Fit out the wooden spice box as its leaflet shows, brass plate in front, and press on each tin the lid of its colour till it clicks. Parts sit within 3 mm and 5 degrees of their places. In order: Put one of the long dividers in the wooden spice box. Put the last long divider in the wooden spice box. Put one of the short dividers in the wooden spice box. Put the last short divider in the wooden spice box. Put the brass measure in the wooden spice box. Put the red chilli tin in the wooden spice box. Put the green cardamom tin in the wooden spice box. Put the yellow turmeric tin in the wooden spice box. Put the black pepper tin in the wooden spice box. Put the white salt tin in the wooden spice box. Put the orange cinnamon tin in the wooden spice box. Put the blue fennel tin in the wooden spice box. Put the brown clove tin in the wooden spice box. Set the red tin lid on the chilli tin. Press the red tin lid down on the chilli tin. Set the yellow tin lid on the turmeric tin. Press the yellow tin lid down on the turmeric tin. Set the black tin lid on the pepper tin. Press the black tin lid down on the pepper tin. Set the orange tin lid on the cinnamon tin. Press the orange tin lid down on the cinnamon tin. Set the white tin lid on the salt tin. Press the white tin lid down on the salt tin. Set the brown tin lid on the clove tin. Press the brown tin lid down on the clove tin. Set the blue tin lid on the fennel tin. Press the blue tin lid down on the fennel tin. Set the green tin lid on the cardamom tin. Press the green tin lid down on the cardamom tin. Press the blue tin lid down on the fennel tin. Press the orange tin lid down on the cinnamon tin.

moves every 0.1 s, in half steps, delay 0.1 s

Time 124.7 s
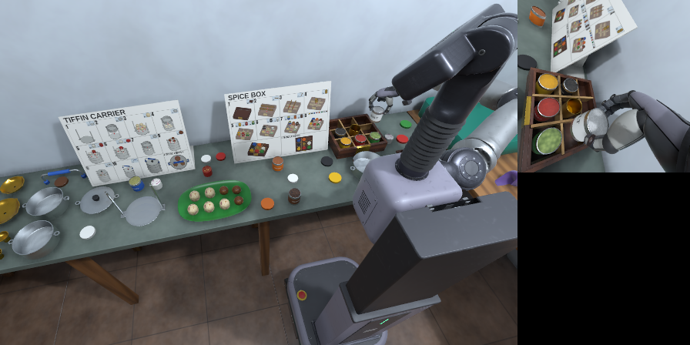C552 R618687478500600500422500562039t513513604i520565605m505564605r492536547e673624403

hold
hold
R498520508
R499542520
R499562530
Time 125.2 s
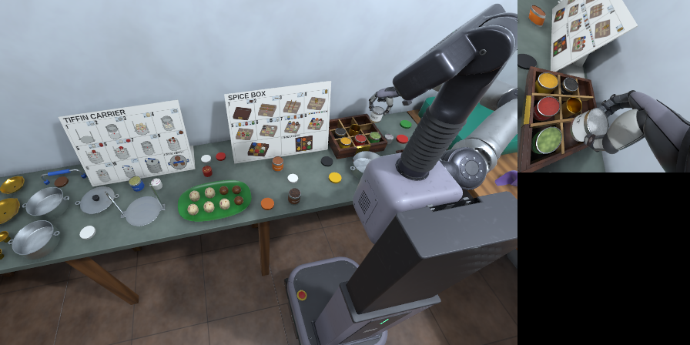C552 R618687479500600500422500562039t513513604i520565605m505564605r492536547e672625403

R498568533503500501500
R496566527
R497562517
R497562507
R498564501
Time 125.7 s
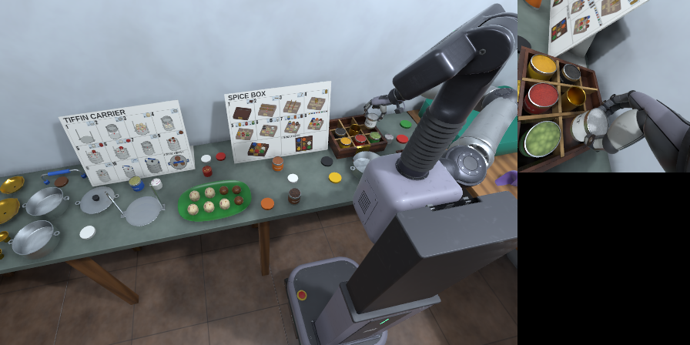C552 R618702485500600501422499562039t513513604i520565605m505564605r492536547e668629410

R499564498
R499558498500500500500
R499544498
R499530498
hold
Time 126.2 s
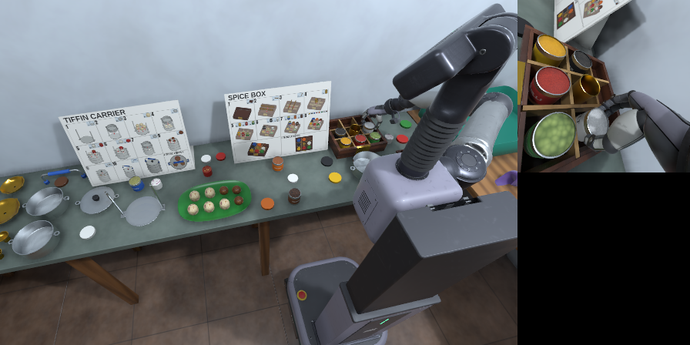C552 R618714485500600500422499562039t513513604i520565605m505564605r492536547e665635413

R499506498
hold
R499502498
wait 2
Rt500507499i499496499m500496499
R499500498t501500500i500499500m500499500
Rt500499500i500502500m500502500
Rt500498500i500503500m500503500
Rt500497500i500504500m500504500
Rt500496500i500504500m500505500r500499502
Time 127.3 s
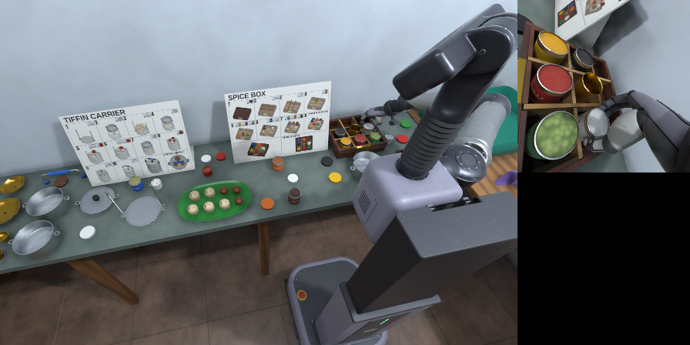C552 R618715485500600501422499562043t513510604i520567605m505566605r492536547e665636413

Rt500498500m500505500r500499504
Rm500503500r500498505
R499486498m500501500r500499505
R499466498r500499504
R499458498e513488487
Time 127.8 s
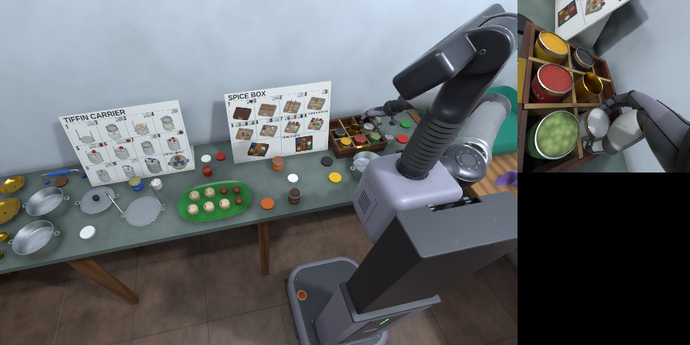C552 R618715485500600501422499562051t512508604i520571605m505572605r492534553e665636413

R498468497e512500489
R498484497e512512489
R490486492t500498500i499502500m500502500
R469470480499498498500
R443456459499496498500i500502500
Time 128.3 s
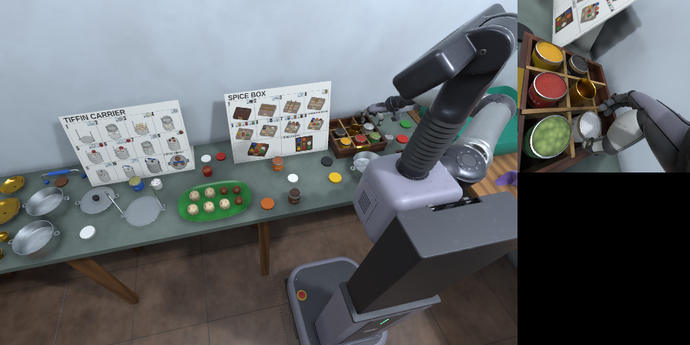C552 R618710485500600501422499562052t512507604i520571605m505572605r492533555e667635411

R415456439
R396466426500494500500r500500501
R382476423498494501500
R377482426498494501500e452444526
R373486434498494501500
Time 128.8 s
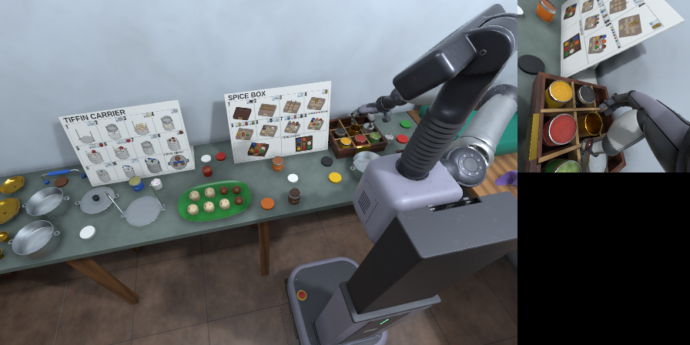C552 R604703475500600501420500560055t512506604i520573605m505573605r492533555e665626412

R369490439500494500500
R365494447500494500500e398446543
R362498451500494500500e396466542
R362498454498494501500e401486539
R363500456498494501500
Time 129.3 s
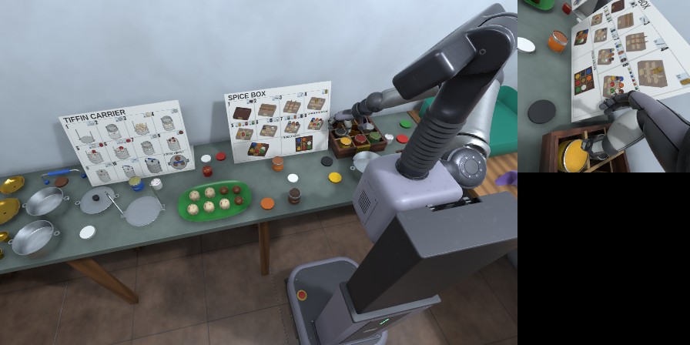C552 R578701463500600500417500556055t512506604i520573605m505573605r492533556e647614420

R363500456499494503500
R362504454501494502500
R364510453501494502500
R365516452500494500500
R369524449500494500500
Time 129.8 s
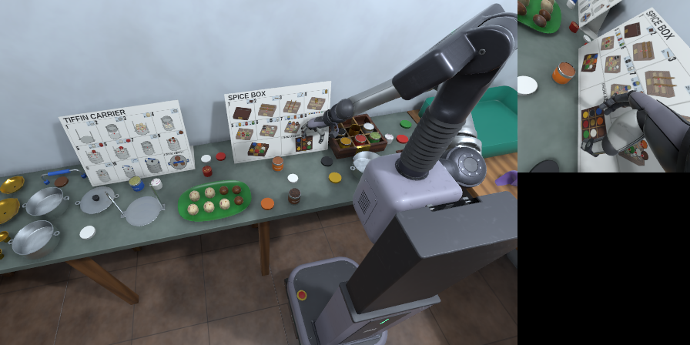C552 R547701453500600500415500552055t512506604i520573605m505573605r492533556e626615426

R376528449501494502500
R387530451
R404528459501496502500
R423524465
R444516475500496500500
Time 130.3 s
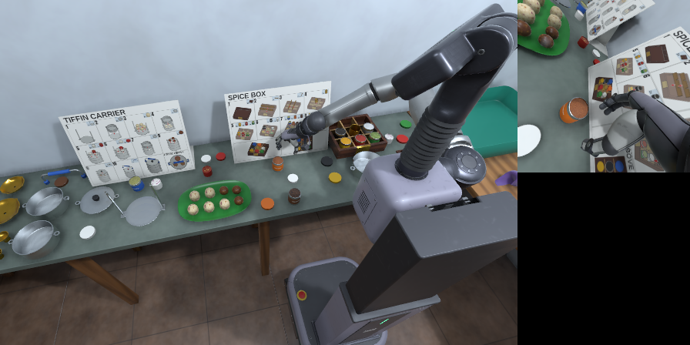C552 R522707443500600500413500549055t512506604i520573605m505573605r492533556e605623428

R468508485
hold
R498500497
hold
hold
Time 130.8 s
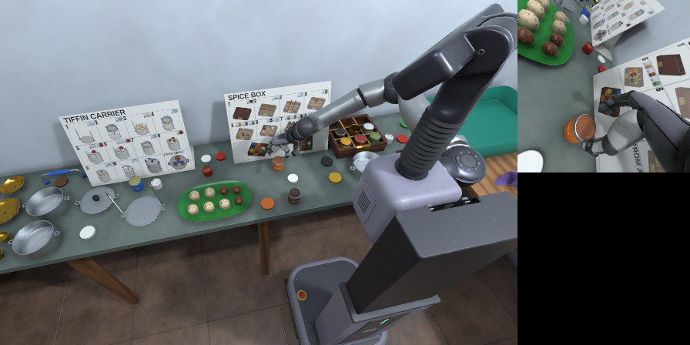C552 R515709440500600500412500547055t512506604i520573605m505573605r492533556e598625426

hold
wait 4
R499514503
R499530503
R498546501e497544507
R499550498t500505500i500495500m500496500e496542505
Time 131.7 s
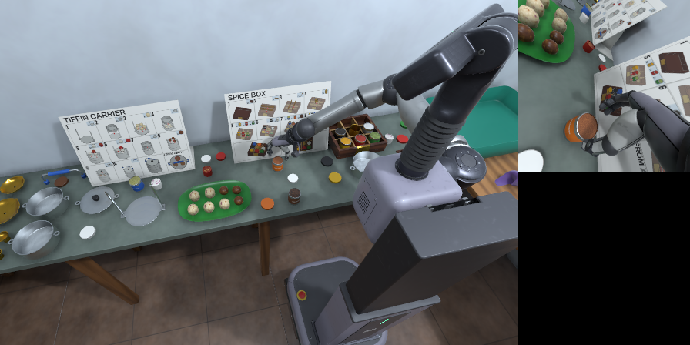C552 R515711440500600500412500548055t512506604i520573605m505573605r492533556e598627427

R499538498t500506500i500494500m500495500e498534504
R500524500t500506500m500495500
R499510498t500505500i500495500m500495500
Rt500504500i500495500m500495500
Rt500499500i499500500m500495500
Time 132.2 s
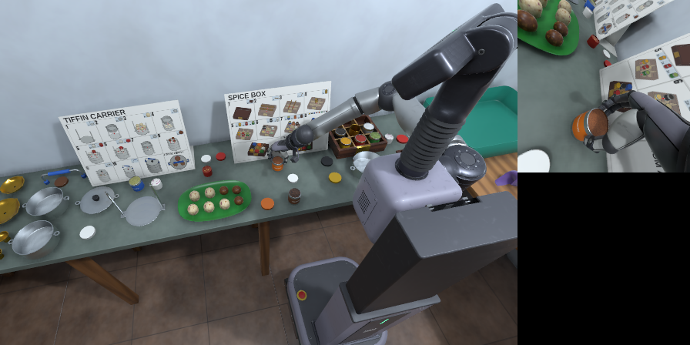C552 R515719440500600500412500547043t513511604i520567605m505568605r492533556e597633427

Rt500502500i500499500m500499499
Rt501509499i500497500m500497499r500501498
Rt501515498i500493499m500495498r500500497
Rt501515498i499493499m500494499
Rt501515498i499492499m500493499r500500498
Rr500500498
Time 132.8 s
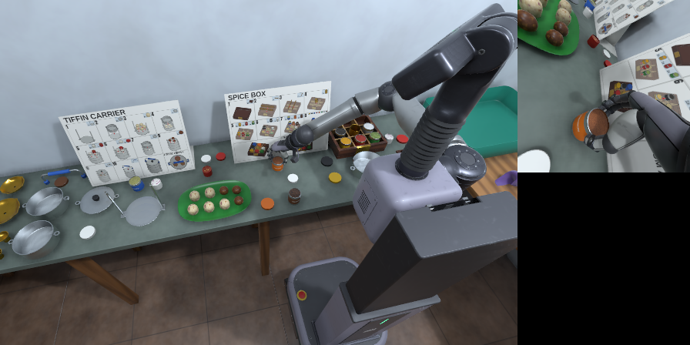C552 R515719440500600500412500548040t513513604i520566605m505565605r492534554e597633427

Rr500500498
R499490498m500493498r500500498
R500476500
R508452504r500500498
R521428513
R541412525
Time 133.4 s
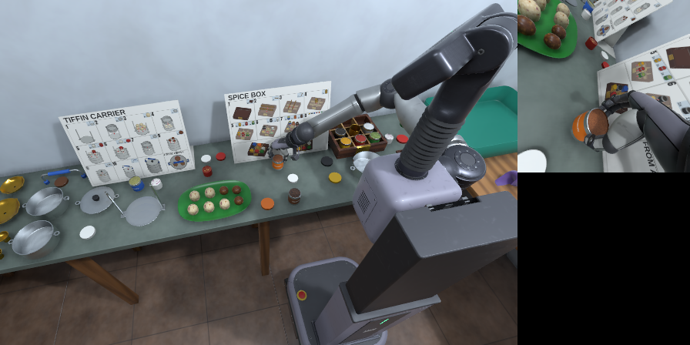C552 R515715441500600500412500548040t513513604i520565605m505565605r492534550e598631427

R563402539r500501498
R580402550
R590406554e599442493
R601418552e611460492
R610430551r500501500e619478489
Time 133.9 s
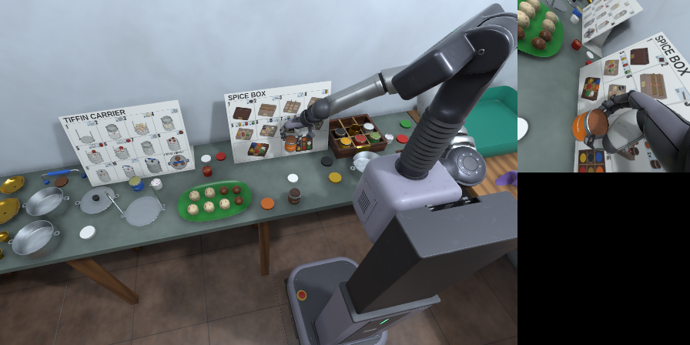C552 R529695450500600500412500548040t513513604i520565605m505565605r492535547e612616426

R620448549e624492486
R628466546e623506481
R632482541e622516477
R635492538e616524472
R635498541e611534468
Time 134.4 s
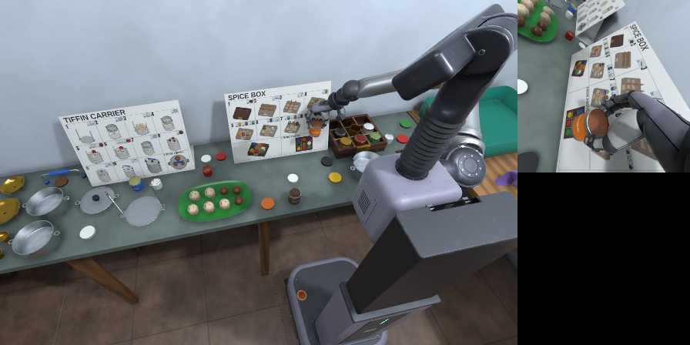C552 R555687460500600500412500548040t513513604i520565605m505565605r492536547e637614424

R632504548e598542467
R624512561e580550472
R614520575
R601528588
R588534597
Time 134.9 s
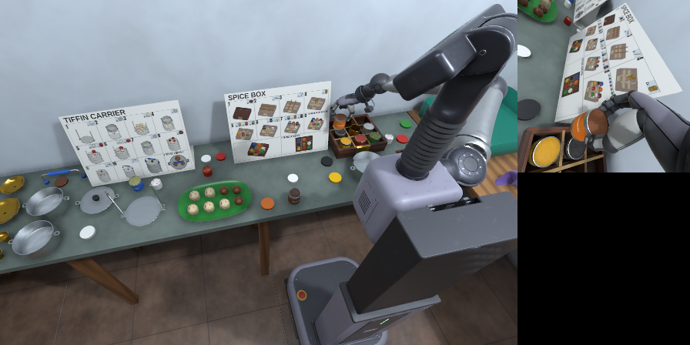C552 R579688470500600500412500548040t513513604i520565605m505565605r492536547e656623418

R575536599
R564536594
R554530582
R541526567
R529516546
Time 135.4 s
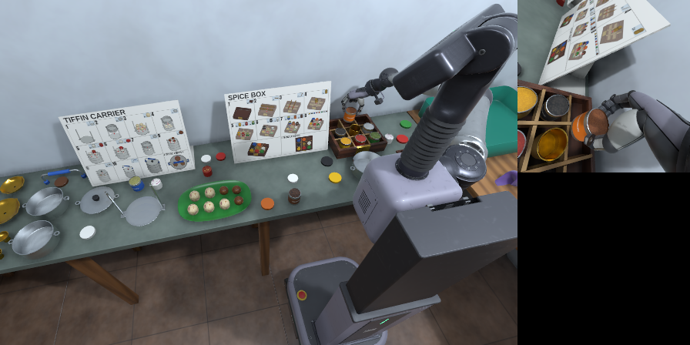C552 R596696491500600499412500547040t513513604i520565605m505565605r492536547e655633421

R514508524
hold
hold
hold
hold
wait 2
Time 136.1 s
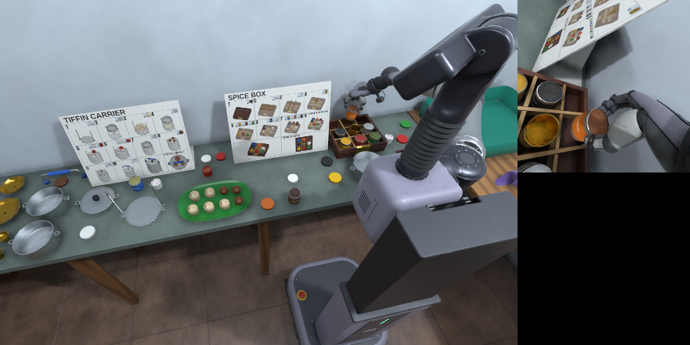C552 R599698496500600500412500547040t513513604i520565605m505565605r492536547e652636423

R496496498
hold
hold
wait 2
R499516498
R499536498
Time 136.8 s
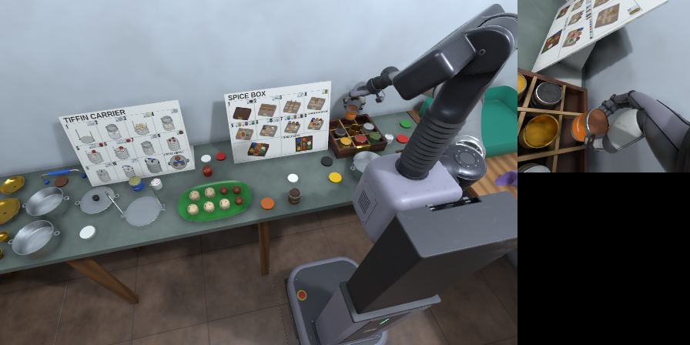C552 R599698496500600500412500547040t513513604i520565605m505565605r492536547e651636423

R499556498
R499562498
R499562498
R498556497
R498542497500500500500
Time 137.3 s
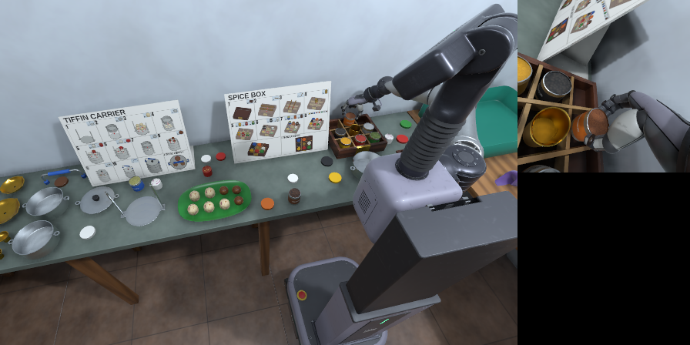C552 R599710496500600500412500547040t513513604i520565605m505565605r492536547e650641424

R498530497
R499516498
hold
hold
hold
Rt501508500i499496500m500497500
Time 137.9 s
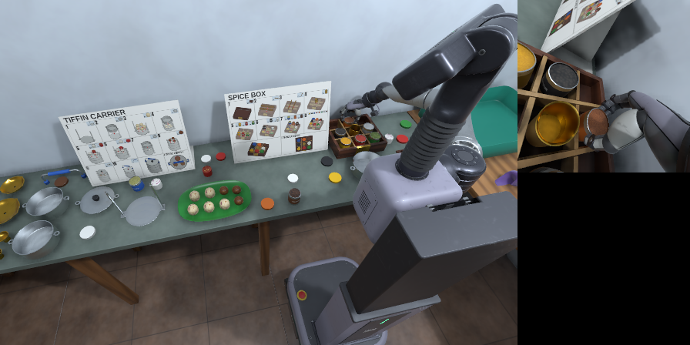C552 R599715496500600500412500548041t513512605i520566605m505565605r492536547e648644424

R499498498t501500500i500499500m500499500
Rt500499500i500501500m500501500
Rt500498500i500503500m500503500
Rt500497500i500504500m500504500
Rt500496500i500504500m500504500
Rt500497500r500499502
Rr500499504
R499486498m500501500r500499505e507500495
R499468498r500499505
R498448487t500498500i500502500m500503500r500499504
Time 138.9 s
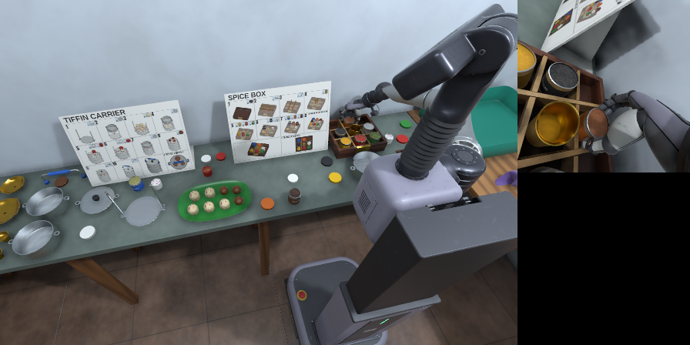C552 R599715496500600500412500547051t513507605i520571605m505571605r492534551e648644424

R495432467m500502500
R490426436t500499500
R485428406
R475436386
R461444379e555450453
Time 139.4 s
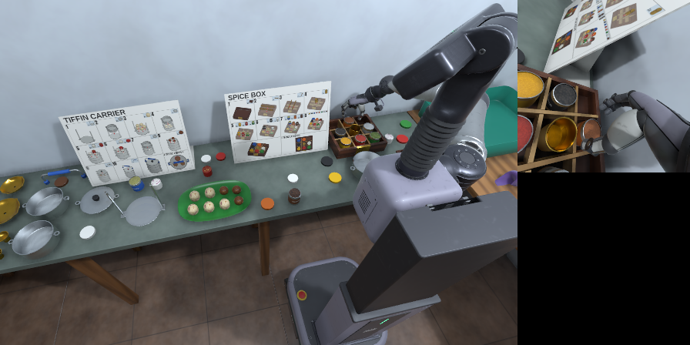C552 R597702488500600500412500548054t513506605i520573605m505573605r492533555e656635420

R438454392
R411468416
R393482440500500500500
R390492456
R403498464
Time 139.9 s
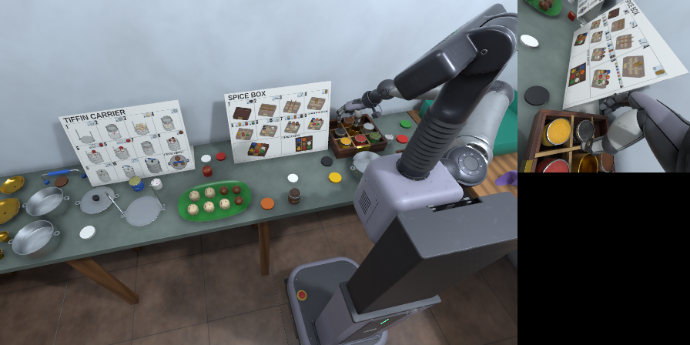C552 R587694469500600500412500548054t513506605i520573605m505573605r492533555e660625416

R423498468
R445498477e462484516
R468498485e480494509
Re493502505
hold
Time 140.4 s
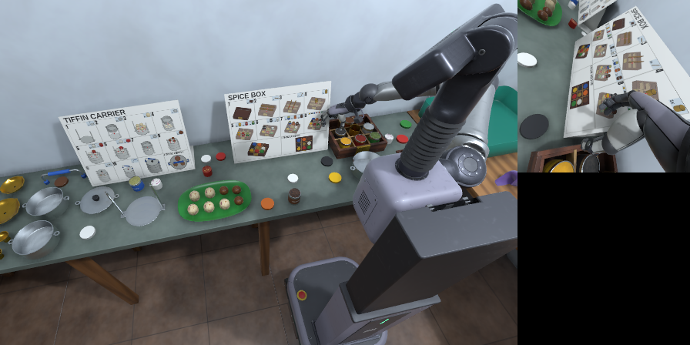C552 R570694463500600500412500548054t513506605i520573605m505573605r492533555e650620420

hold
hold
hold
B500503500
B499508500
B499515500
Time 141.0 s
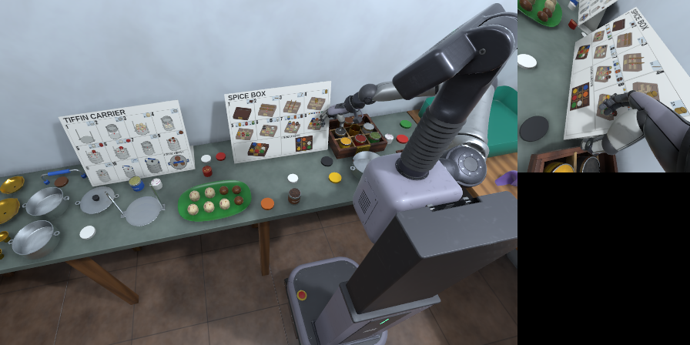C552 R569694463500600500412500548054t513506605i520573605m505573605r492533555e650620421

B499521500
B499527500
B498532500
B497538500
B497544500
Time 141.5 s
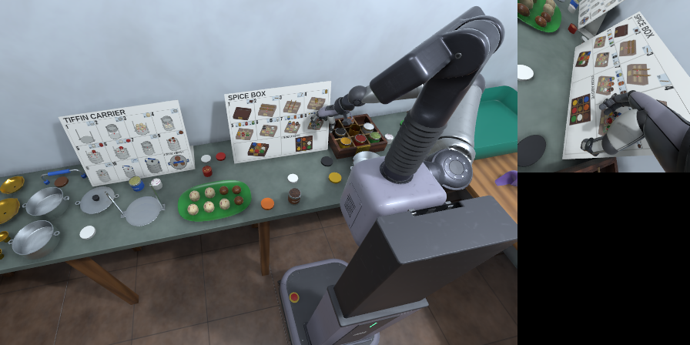C552 R558694460500600500412500548054t513506605i520573605m505573605r492533555e638620418

B497549500
B497553500
B496558500
B496562500
B496566500
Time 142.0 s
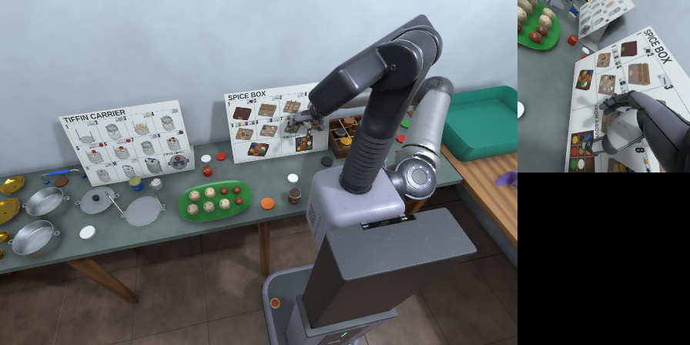C552 R533694453500600500412500548054t513506605i520573605m505573605r492533555e614620411

B496568500
B496571500
B495574500
B495576500
B495577500
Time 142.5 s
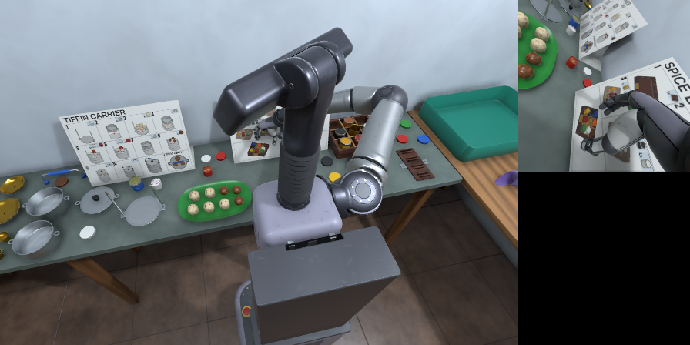C552 R499694444500600500412500548054t513506605i520573605m505573605r492533555e580620402

B496578500
B495579500
R499500498 B495579500
B495578500
B496576500
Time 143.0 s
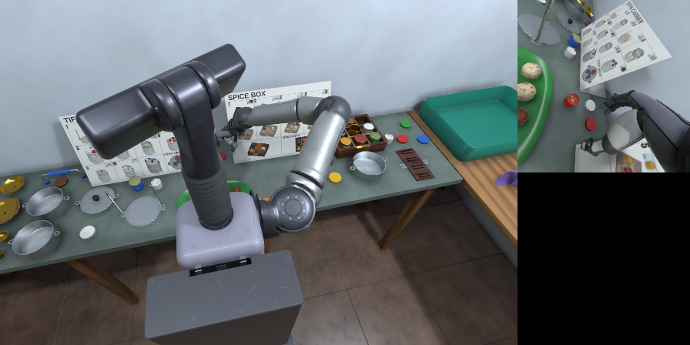C552 R464694435500600500412500548054t513506605i520573605m505573605r492533555e541620391

B495575500
B495573500
B495570500
B496567500
B496564500
